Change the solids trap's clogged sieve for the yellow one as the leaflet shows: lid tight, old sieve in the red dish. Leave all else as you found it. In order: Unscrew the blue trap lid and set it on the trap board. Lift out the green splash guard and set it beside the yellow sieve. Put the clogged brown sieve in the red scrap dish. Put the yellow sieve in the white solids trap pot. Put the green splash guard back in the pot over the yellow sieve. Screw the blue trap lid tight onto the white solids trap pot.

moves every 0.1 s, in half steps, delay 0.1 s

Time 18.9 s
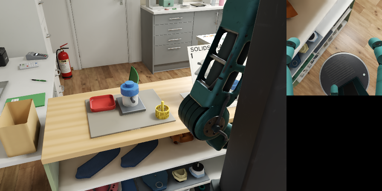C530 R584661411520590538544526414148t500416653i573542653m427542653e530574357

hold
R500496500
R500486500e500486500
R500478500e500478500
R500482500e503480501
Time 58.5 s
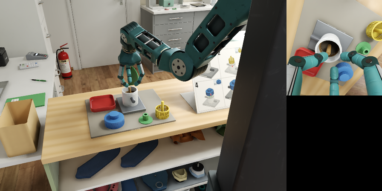C530 R483611475500600499522499402031t500476652i520512652m480512652e531564408

R495502511
hold
hold
R502512499t500502500i498499500m502499500
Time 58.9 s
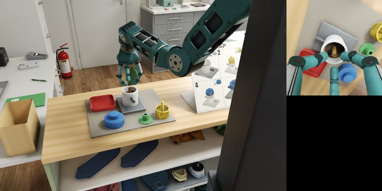C530 R482611477500600500522500402031t500476652i520512652m480512652e529561411

R502522499t500503499i497498499m504498499
R500528500t500502500i499499500m502499500
R500528500t500502499i497498499m503498498
R500526500t500506498i493496497m507496497
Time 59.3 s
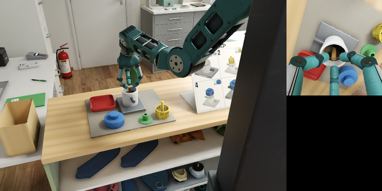C530 R482616477500600500522500402025t500479652i518511652m482510652e529562410

R500522500t500500501i500500501m499501501
R500512500
R500504500i504502502
hold
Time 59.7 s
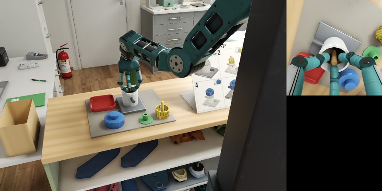C530 R482620477500600500522500402024t500480653i517510652m483510652e529562410

Rt500499500
Rt500504500i498499500m503498500
Rt500506500i496498500m505497500
Ri496498500
Rt500506500i496497500m505497500
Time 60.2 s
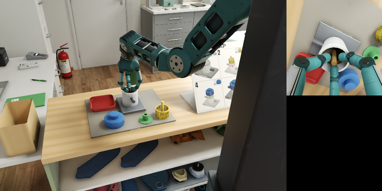C530 R482620477500600500522500402018t500484653i516509653m485509653e529562410

Rt500506500i496497500m505497500
Rt500506500i496497500m505497500
Rt500501499i495497500m501499499
Rt500503498i499499499m503498498
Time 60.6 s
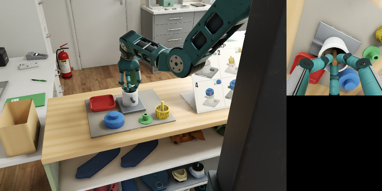C530 R482619477500600500522500402009t500488654i512507653m488507654e529562410

Rt500507496i494497496m508495495
Rt500511496i490495494m513493494
R500498500t500509496m512493494
R500482500
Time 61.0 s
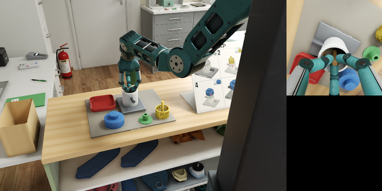C530 R482620477500600500522500402007t500490653i511506652m489506653e529562410

R500464500
R500452500
R502446499
R500444500
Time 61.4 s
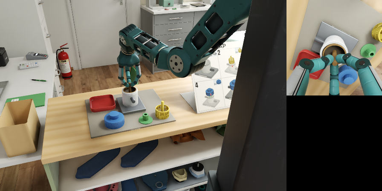C530 R482612477500600500522500402007t500490653i511506652m489506653e529562410

R498444501t500510495i488493493m513492492
R494438499t500511494i487493492m515491491
R484434498501500502500t500512494i487492492
R450460498506500506500
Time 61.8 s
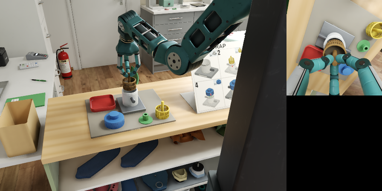C530 R481600477499600500522501402007t500490653i511506652m489506653e528560412

R417494496512500511500t500511494
R402530494513500513500
R405552494512500514500
R422568495511500512500
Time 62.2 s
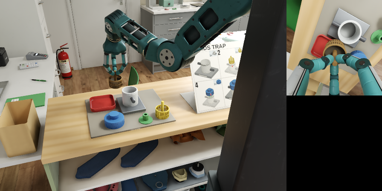C530 R464600476492599508522509403007t500490652i511506652m489506653e522557411

R442572496509500510500
R467562498
R487544499
R497524499502500503500
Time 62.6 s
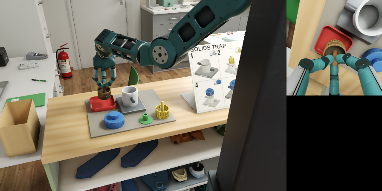C530 R453614476487598512521515403007t500490652i511506652m489506653e516554410

hold
hold
hold
R497514502
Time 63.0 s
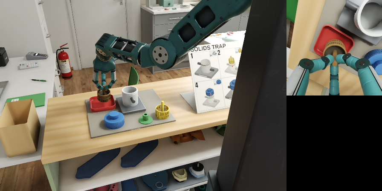C530 R453616476486598513521516404007t500490652i511506652m489506653e516554410

R495528503
R497534502
R498530501
R498520501
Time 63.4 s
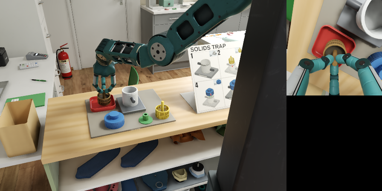C530 R453621476486598513521516403007t500490652i511506652m489506653e515552411

R497514502
R494508506
R490506509
R489506512
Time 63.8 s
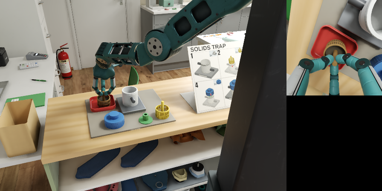C530 R452624477486598513521516404007t500490652i510506652m489506653e512549413

R490504509
hold
hold
hold
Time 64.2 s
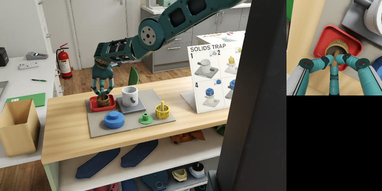C530 R450625479486598513521516403007t500490653i510506652m489506653e508543416

R500502500t500509496i490495495m512493493
Rt500503499i497498499m504497498
Rt500499500i501500500m499500500
Ri501501500m499501500
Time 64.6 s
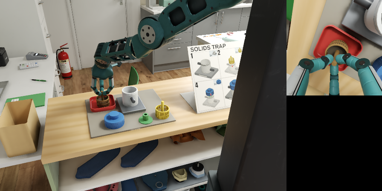C530 R450625479486598513521516404008t500489653i511506652m489506653e508542417

Rt500499499i502501499m499501499
Rt500498500i502501500m498501500
Rt500493500i505503500m495503500
Rt500490500i508504501m493504500
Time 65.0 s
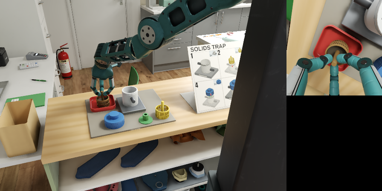C530 R450625479486598513521516404013t500486653i513507652m487508653e508542417

Ri506503501
Rt500497500
hold
hold
R500496500
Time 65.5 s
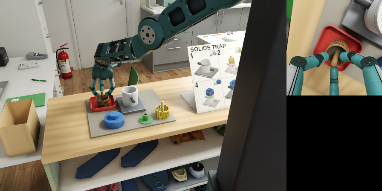C530 R450625479486598513521516404028t500478653i519511653m480511653e508542417

R501482502
R503468501
R518460495499502498500
R537458487498502497500
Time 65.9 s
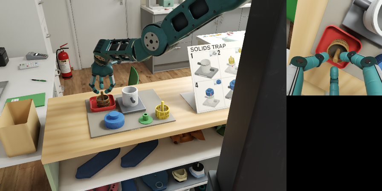C530 R450620479486598513521516403028t500478653i519511653m480511653e510546415

R562462477495500496500
R584470470494500494500
R596480467494502494500
R599486467494502494500
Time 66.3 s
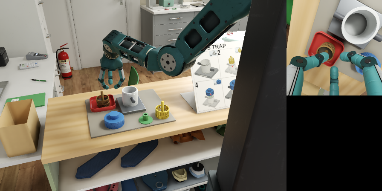C530 R464613474489599510520513403028t500478653i519511653m480511653e522559408

R601492468493502493500
R601494468493502493500
R599498467493502493500
R599502467494502492500
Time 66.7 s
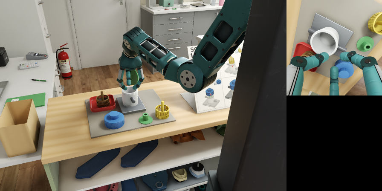C530 R485611467493600506519508402028t500478653i519511653m480511653e536569400

R601506468494502492500
R600508466493502493500
R592512469494502494500
R583518473494502494500
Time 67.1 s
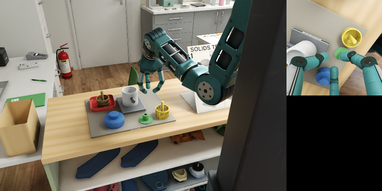C530 R506612459497600502518503402028t500478653i519511653m480511653e547574392

R560522481
R535522488498500497500
R515516494
hold
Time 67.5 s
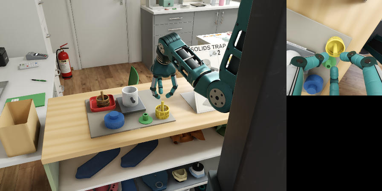C530 R517617456500600500518500402028t500478653i519511653m480511653e554576385

hold
hold
R499510498
R499522498
R500530500
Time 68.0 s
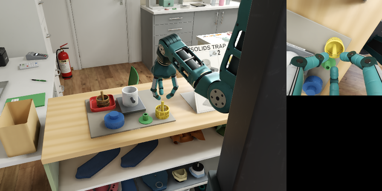C530 R517618456500600500518500402028t500478653i519511653m480511653e555576384

R500528500
R500526500
R500522500
R500514500
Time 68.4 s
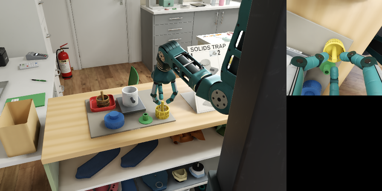C530 R517624455500600500518500402028t500478653i519511653m480511653e555577383

hold
hold
hold
Rt500506500i496497500m505497500
hold
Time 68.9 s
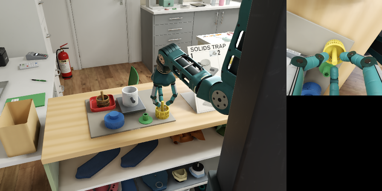C530 R517625455500600500518500402028t500478653i519511653m480511653e556577383

Rt500506500i495497500m505497500
Rt500506500i495497500m505497500
Rt500506500i495497500m505497500
Rt500506500i495497500m505497500
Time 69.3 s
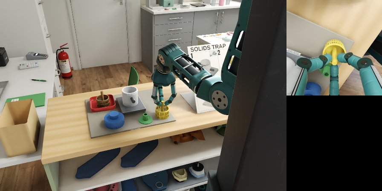C530 R517625455500600500518500402013t500487653i513508653m487508653e556577383

Rt500504499i495497499m506497499
Rt500504497i496498497m505497497
Rt500508495i491495494m509495494
Rt500512494i486492491m514492491
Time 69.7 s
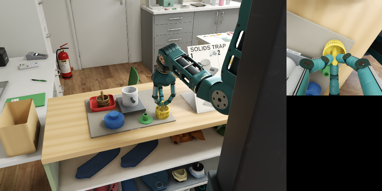C530 R517625455500600500518500402008t500489653i511507653m489506653e556577383

R500492500t500512494m514492491
R500476500
R497454502
R488436508
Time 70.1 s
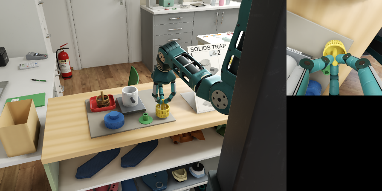C530 R517622455500600500518500402007t500490652i511506652m490506652e555577383

R472428519
R452428530499498498500
R435436539
R427450545500498500500
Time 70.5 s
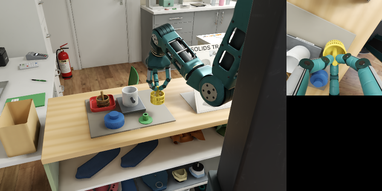C530 R510608460500600500519500402007t500490652i511506652m490506652e550575390

R422462548500498500500
R420468549500498500500
R420476549500498500500
R425486546
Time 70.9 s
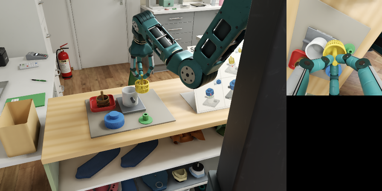C530 R493600470501600500520500402007t500490652i511506652m490506652e537568404

R439496539501498502500
R459506525501498502500
R480510513501498502500
R493506504
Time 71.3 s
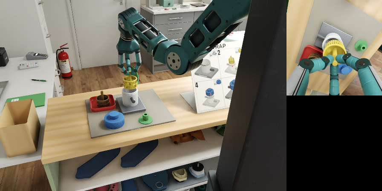C530 R482600477501600500521499402007t500490652i511506652m490506652e528560412

hold
hold
R499506503499500503500
R501514504496500505500
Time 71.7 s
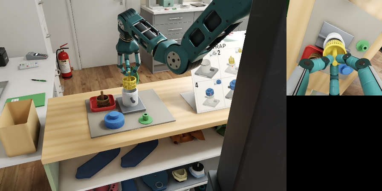C530 R482600477500600500522500402007t500490652i511506652m490506652e527560412

R501518504
R501516502
R500514500
R501516497
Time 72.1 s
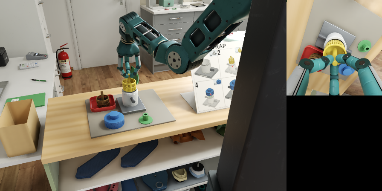C530 R482604478498600498522499402007t500490652i511506652m490506652e528560413

R499522498
R500530500
R500538500
R502542499
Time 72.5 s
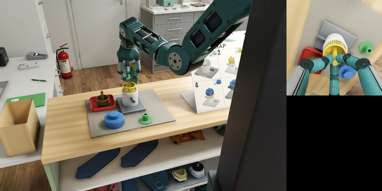C530 R481609478498600498522499402007t500490652i511506652m490506652e529561412

R500542500
R500538500
R500530500
R500520500
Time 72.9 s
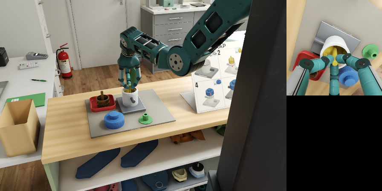C530 R481617478498600498522499402007t500490652i511506652m490506652e529561411

R500510500
hold
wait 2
Rt500506497i493496496m507496496
Rt500501500i499500500m501500500
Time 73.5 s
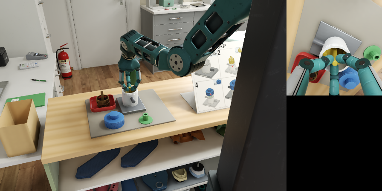C530 R481619478498600498522499402007t500490652i511506652m490506652e529561411

Rt500499500i501500500m499500500
Rt500498500i501501500m499501500
Rt500498499i502501499m499501499
Rt500498499i502501499m498501499
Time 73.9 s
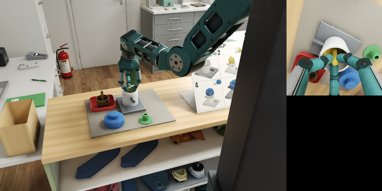C530 R481619478498600498522499402011t500488653i513507653m488507653e529561411

Rt500491500i507504500m493504500
Rt500491500
hold
hold
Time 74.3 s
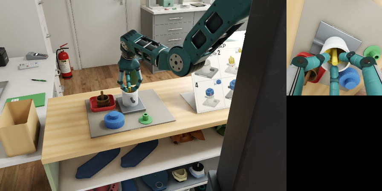C530 R482619478498600498522499402026t500479652i518511652m482511653e529561411

R500490500
R500474500
R506460491
R515456473
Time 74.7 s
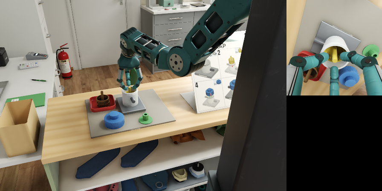C530 R482616478498600498522499402028t500478652i520511652m481511653e529561411

R530468448
R543492425501500497500
R550518410
R552536409501500497500
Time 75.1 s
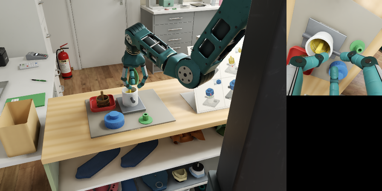C530 R488611466499600499522500402028t500478652i520511652m481511653e535567403

R547550420501500497500
R537562434
R526562453
R515550475
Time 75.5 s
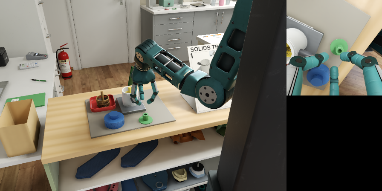C530 R497622450500600500522500402028t500478652i520511652m481511653e547575388

R506532491
R501516497
hold
hold
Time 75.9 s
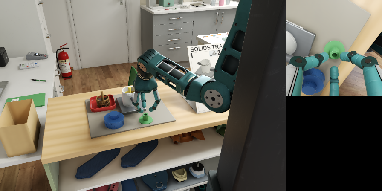C530 R499628448500600500522500402028t500478652i520511652m481511653e550576385

hold
R502514499t500497500i502501500m497501500
R502530499
R502538499502500499500i502501500
R500532500
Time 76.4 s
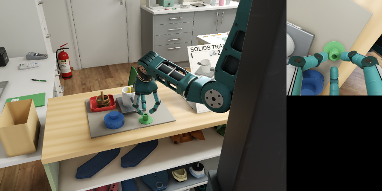C530 R499631448500600500522500402032t500476652i521512652m479512653e550576385

R500520500
hold
hold
hold
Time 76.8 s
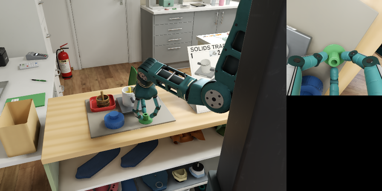C530 R499635448500600500522500402034t500475652i522513652m478513653e550576385

Rt500505500i495497500m506497500
Rt500511500i491495500m510494500
Rt500503499i496498498m505497498
Rt500501500i499499500m502499499
Rt500503499i497498499m505497498
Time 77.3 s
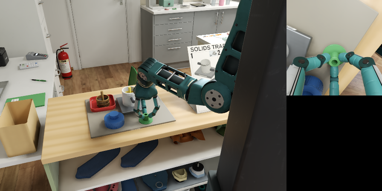C530 R499635448500600500522500402022t500481652i517510652m484509653e550576384

Rt500508498i491495497m510494496
Rt500511496i486492493m515492493
Rt500511495i485492492m515491492
R500490500
